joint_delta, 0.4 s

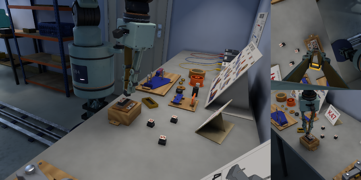R joints -56 34 124 -6 27 -89, 375 488 946, 0 -8 -100, -49 -87 7, 17. Torso joints 157. Camera 934 782 1217, -82 -39 -41, -45 89 4

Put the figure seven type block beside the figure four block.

R498505503494505241483
